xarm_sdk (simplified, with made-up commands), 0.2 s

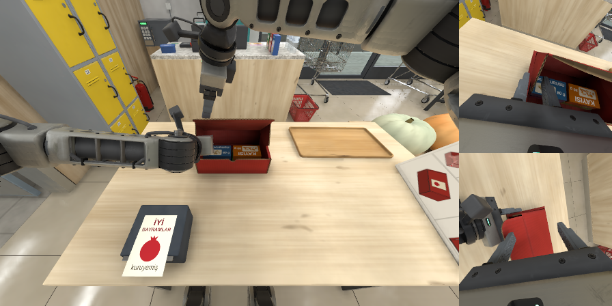R 507 57 252, 33 25 -91, 94 -1 34, 86. L 497 99 115, 82 0 -57, 3 -100 4, 25. Base. Head 0 45. Camera 121 0 440, 71 0 -71, 0 -100 0
right.set_servo_cartesian([507.0, 57.2, 252.0, 159.4, -13.8, 94.7])
right.set_gripper_position(662)
left.set_servo_cartesian([497.5, 98.7, 114.5, 175.9, -55.3, 5.0])
left.set_gripper_position(196)
base.move(0.0, 0.0, 0.0)
head.move(-0.1, 45.1)

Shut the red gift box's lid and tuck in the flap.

right.set_servo_cartesian([506.9, 56.2, 251.9, 159.4, -13.9, 94.8])
right.set_gripper_position(663)
left.set_servo_cartesian([489.5, 98.7, 122.6, 175.9, -55.2, 5.0])
base.move(0.1, 0.1, 0.0)
